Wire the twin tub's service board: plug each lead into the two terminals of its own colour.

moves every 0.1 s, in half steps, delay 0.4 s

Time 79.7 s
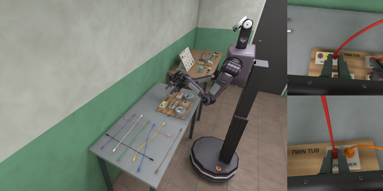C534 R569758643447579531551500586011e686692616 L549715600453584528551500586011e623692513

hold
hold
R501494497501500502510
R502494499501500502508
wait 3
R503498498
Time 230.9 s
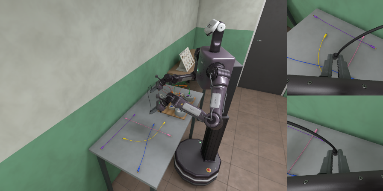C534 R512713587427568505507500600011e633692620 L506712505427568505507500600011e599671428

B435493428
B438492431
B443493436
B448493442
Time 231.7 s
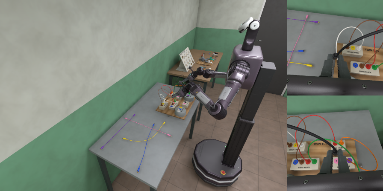C534 R602713631436568536549500587011e725692609 L562712559436568535549500587011e613671451

B490498489
hold
hold
hold
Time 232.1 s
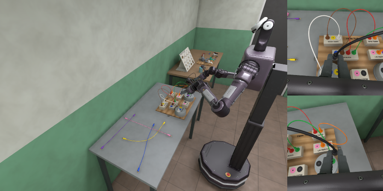C534 R633712636441568544560500580011e751692598 L583712570441568544560500580011e620671456

hold
hold
hold
hold
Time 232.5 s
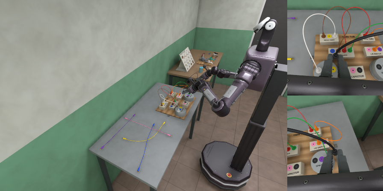C534 R636713636442568545562500579011e755692596 L586712572442568545561500579011e621671457

hold
L500500500
hold
hold
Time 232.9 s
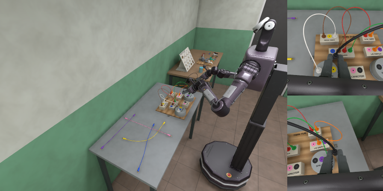C534 R637712636442568545562500579011e755692596 L586712571442568545561500579011e620671456

R488498479499498498500 L511496507496496495500
R468500456497498497500 L519494513492494491500
R449502436496496495500 L524492519490490485500
R436508426495492491500 L525492524487486482500
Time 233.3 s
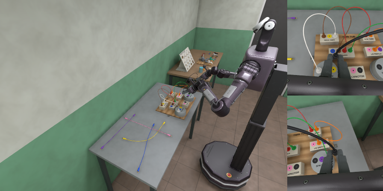C534 R636713636442568545562500579011e755692596 L586712572442568545561500579011e621671456

R436528436494490490500 L524494519487488485500
R444548458492492491500 L520494515491492489500
R457568483494492492500 L512496505
R468582506494492492500 L506496500499498498500
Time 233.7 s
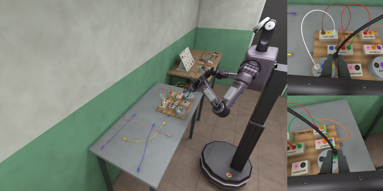C534 R628713625443571542560500580011e744692603 L590711575446576538557499582011e631685469

R482590510495492494500 L502498499
R491590508
R498584504499498498500
R501570502
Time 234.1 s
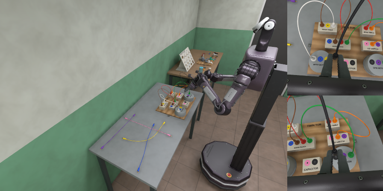C534 R617723619446576536555499583011e735694598 L593711578450581530552500585011e637689477

R504546499
R504524499
hold
R503500500
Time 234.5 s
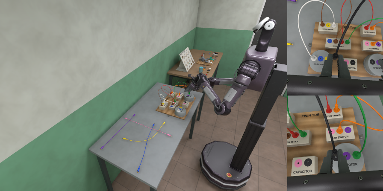C534 R613743621448579532552500585011e731695591 L593711578450581530552500585011e637690477

hold
hold
R502498499
hold
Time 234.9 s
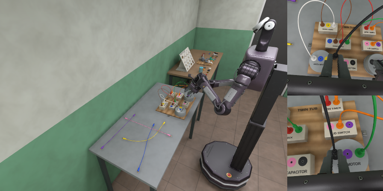C534 R613750621448579532552500585011e731695590 L593711578450581530552500585011e637690477

hold
hold
hold
R502504499
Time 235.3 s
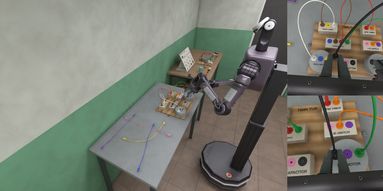C534 R613750621448579532552500585011e731695590 L593711578450581530552500585011e637690477

R502508499498500501500
R502512499
R503516497
R503514500
R503510500
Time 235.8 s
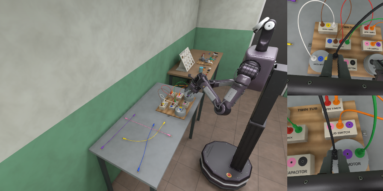C534 R613750621448579532552500585011e731695590 L593711578450581530552500585011e637690477

hold
hold
R502504499500500500500
L502498499
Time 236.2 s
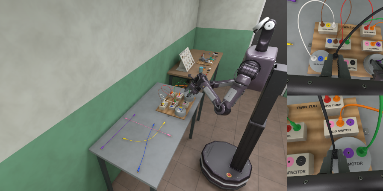C534 R613753620447579532552500585011e730695589 L593711578450581530552500585011e637690477

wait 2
R503508500
R503512500
R504520499499500498500
R504524499
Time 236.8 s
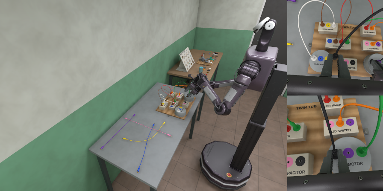C534 R613754620447578532552500585011e730695589 L593710578450581530552500585011e637690477

R504526499499500496500
R504528499498500494500
R504526499
hold
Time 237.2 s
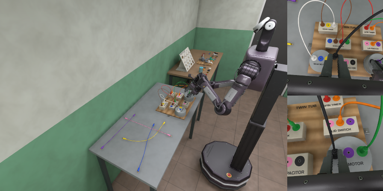C534 R613755620446578532552501585011e730695589 L593710577450581530552500585011e637689477

R504516499
R504508499
R502502499499500498500
R502496499
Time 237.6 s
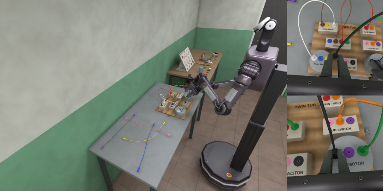C534 R613756620447578533553501585011e730695589 L593710578450581530552500585011e637689477

hold
hold
hold
hold
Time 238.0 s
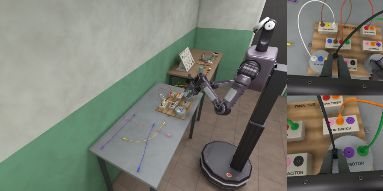C534 R613756621447579532553500585011e730696589 L592711578450581530552500585011e637690477

R502496499500500500510
R502496499500500500508
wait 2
R504496499
R512486495
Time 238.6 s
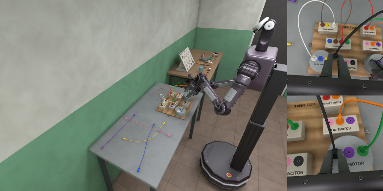C534 R613756621448579532553500585011e730695589 L593710578450581530552500585011e637690477

R522470489
R530444483
R531420481
R523404486
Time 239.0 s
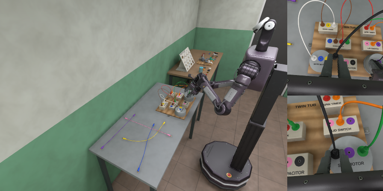C534 R613755620448579532553500585019e730695589 L593710578450581530552500585011e637690477

R510396494
R503394497
R504398505 L503500503
R517416527 L518498519
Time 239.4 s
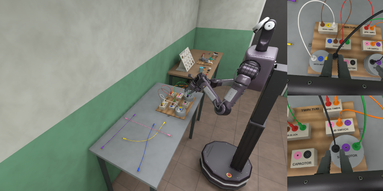C534 R620738617448579532553501585019e738696590 L593710578450581530552500585011e637690477

R535434554 L538498536501500502500
R554462583 L559502555
R566484601 L566508567501500502500
R565498594501500502500 L555528566503500503500
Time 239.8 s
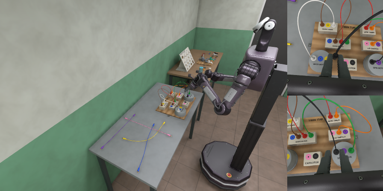C534 R620718617448579532553500585019e737695594 L593711578450581530552500585011e637690477

R550502573 L529554554
R525502539 L501578536503502500500
R506500510 L481590521503502500500
L478596508e466472515
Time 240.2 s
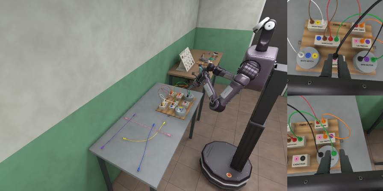C534 R634712638447579532552501585019e737697577 L606713593448580531552501586011e627685488

R503496497500500500500 L487594503503500500500e476478518
L496588501
L502576499
L503550497
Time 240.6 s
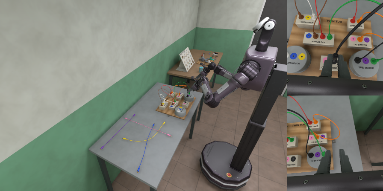C534 R637712644447579532552500585019e734697572 L604730599448579531552500585011e621680492

L502524499
L502508499
hold
hold
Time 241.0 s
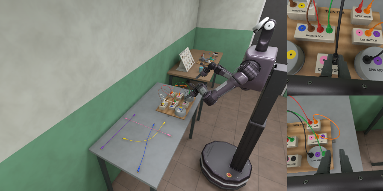C534 R637712643447579532552501585019e734697572 L603748599447579532552500586011e618677496

hold
hold
hold
hold
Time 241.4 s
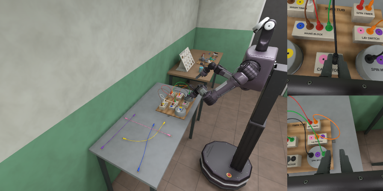C534 R637712643447579532552501585019e734697572 L603750599448579532552500585011e618678496

hold
hold
hold
hold
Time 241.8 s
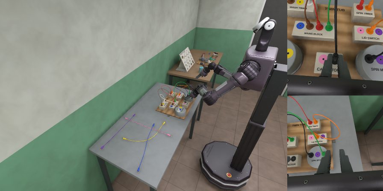C534 R637712643447579532552501585019e734697572 L603750599448579532552500585011e618678496

hold
hold
L502502499
L503508500498500501500
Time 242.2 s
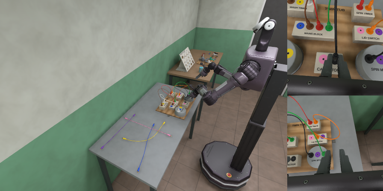C534 R637712643447579532552501585019e734697572 L603750599448579532552500585011e618678496

L504514502
L503516503
L503518500
L502518499
L500516497
L502510499
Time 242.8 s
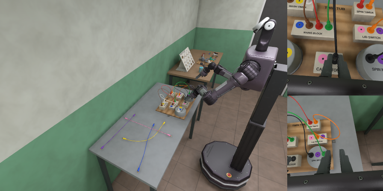C534 R637712643447579532552501585019e734697572 L604753600447579532552501585011e619678498

L502508499500502500500
hold
hold
hold
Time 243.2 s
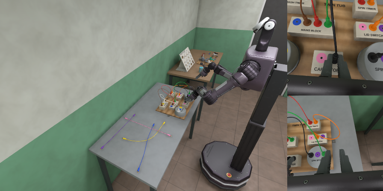C534 R637712643447579532552501585019e734697572 L604756600447579532552500585011e619678499

hold
hold
L502508499
L502514499
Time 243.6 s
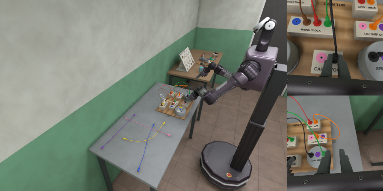C534 R637712643447579532552501585019e734697572 L604756600447579532553501585011e619678499

L503518497
L503522497499500498500
L503526497
L503524497496500495500
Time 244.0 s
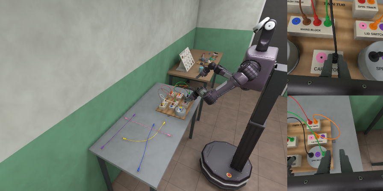C534 R637712643447579532552501585019e734697572 L604757600447578532552501585011e619678500

L503522497
hold
L503516497497502497500
L503510497
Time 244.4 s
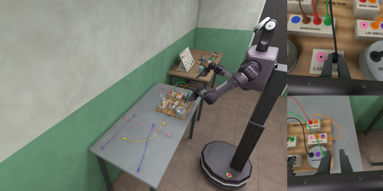C534 R637712643447579532552501585019e734697572 L604758600446578532552501586011e620679500

L502502499
L503498500500502497500
L503496500
hold
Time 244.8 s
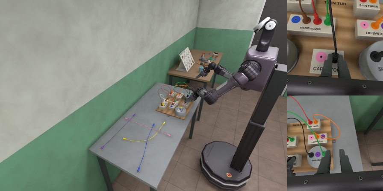C534 R637712643447579532552501585019e734697573 L604758600446578532552501586011e620679501

L503496500501500502500
hold
hold
L503500500
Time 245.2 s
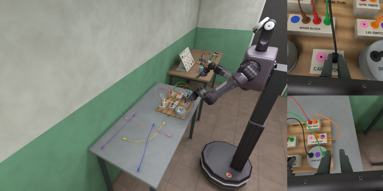C534 R637712644447579532552501585019e734697572 L604758600448579532552501585011e620679500

L503506500e498496507
L503512497499500498500
L503520497
L505526496497502497500
L503528495
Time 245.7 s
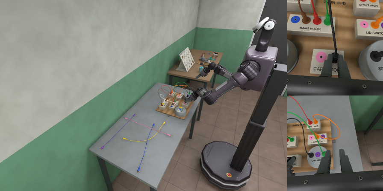C534 R637712643447579532552501585019e734697572 L604758600447579532552501585011e620679500

L503530495
L503528495493502495500
hold
hold
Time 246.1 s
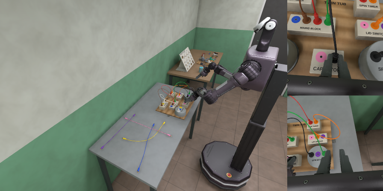C534 R637712643447579532552500585019e734696572 L604758600446578532552501586011e620678501

L505518496497502497500
L503512497
L502504499500502497500
L502500499
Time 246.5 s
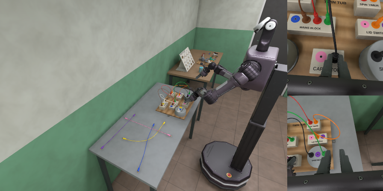C534 R637712643447579532552500585019e734697573 L604759600446578531552501586011e620679501

L503498500
hold
hold
hold
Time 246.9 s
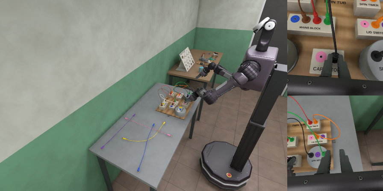C534 R637712644447579532552501585019e734697573 L604759600447579532552501585011e620679500

L503498500500500500510
L503498500500500500507
hold
hold
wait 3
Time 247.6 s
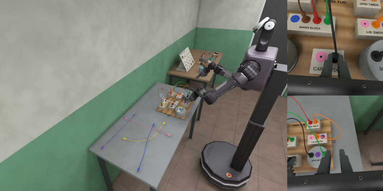C534 R637712643447579532552501585019e734697572 L604759600447579531552501585011e620679500

hold
hold
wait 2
L499500496
hold
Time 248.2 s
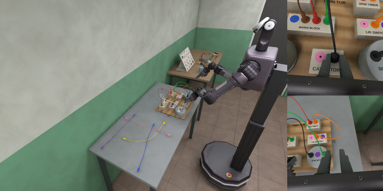C534 R637712643447579532552501585019e734697572 L604759600447579532552501585018e620679500

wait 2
L502496499
hold
L500496500
L500494500
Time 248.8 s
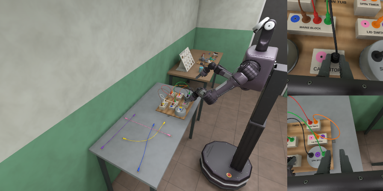C534 R637712643447579532552501585019e734697572 L603759599447579532552501585018e620679500

hold
hold
L502498499501500502482
hold
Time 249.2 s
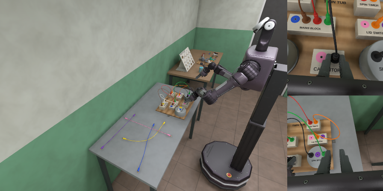C534 R637712643447579532552501585019e734697572 L603758600447579532552501585018e620679500

hold
hold
hold
hold
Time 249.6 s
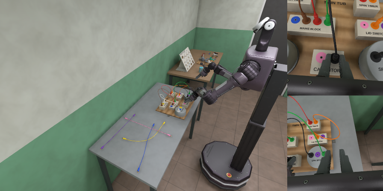C534 R637712643447579532552501585019e734697572 L603758600447578532552501585018e619678500

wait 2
L502504499
L502506496
L502512496499500498500
L502518496
L502522496496502498500
L501524494495502497500
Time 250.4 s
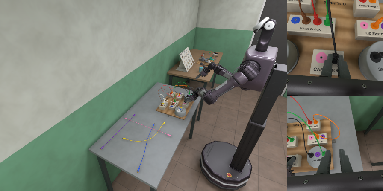C534 R637712643447579532552501585019e734697572 L603758600447578532552501585011e619678500

hold
hold
hold
hold
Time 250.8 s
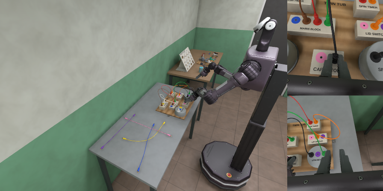C534 R637712643447579532552501585019e734696572 L603758600446578532552500586011e620678501

L501518494
L500512497
L500504497497502497500
L499498498
L499498498500500500500
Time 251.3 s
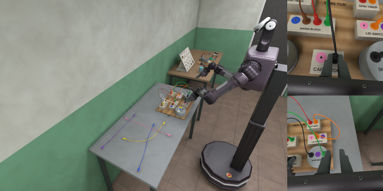C534 R637712643447579532552501585019e734697573 L603758600446578532552500585011e620678501

hold
hold
hold
hold
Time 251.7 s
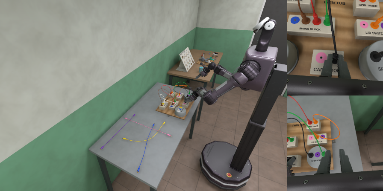C534 R637712644447579532552501585019e734697572 L603758600448579532553501585011e620679500

L499496498500500500510
L499496498500500500508
hold
hold
hold
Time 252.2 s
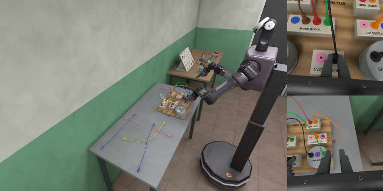C534 R637712644447579532552501585019e734697572 L603758600448579532553501585011e620679500

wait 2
L503500497
L509492495
L516478492
L524456485
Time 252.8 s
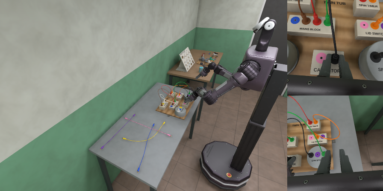C534 R637712644447579532552501585019e734697572 L603758600448579532553500585019e620679499

L530430480e485492473
L527408483
L515392490
L509386495
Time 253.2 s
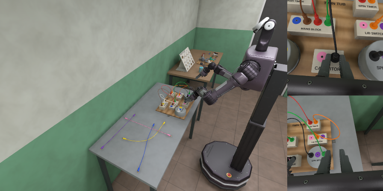C534 R637712644447579532552501585019e734697572 L604756599448579532553501585019e619678498

L504386499
L494400490
L478418471
L463446450
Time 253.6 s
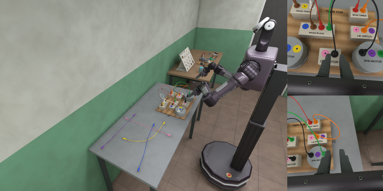C534 R637712643447579532552501585019e734697572 L610734596448579532553500585019e619679490

L449476430
L447494430
L456498441
L474500462
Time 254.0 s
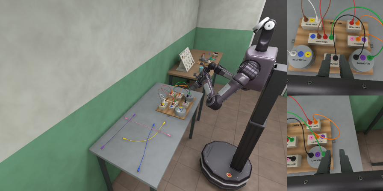C534 R637712644447579532552501585019e734697572 L608715593448579532553500585019e625684487

L491500486
hold
hold
L502498499
